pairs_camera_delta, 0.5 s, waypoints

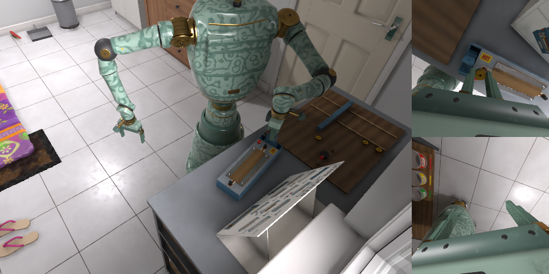R -390 3 1500, -3 68 73, -94 -27 21, 110. L 286 -6 1195, -2 68 74, -46 65 -61, 23. Base. Camera 1798, 3 -68 -73

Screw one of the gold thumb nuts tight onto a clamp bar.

R: position x=+1 y=-1 z=+0 | L: position x=-75 y=+32 z=+14 rotation rx=-0.2 ry=-1.6 rz=-1.1 grip=-23 | base forward=+0 left=+0 turn_left=+0.1
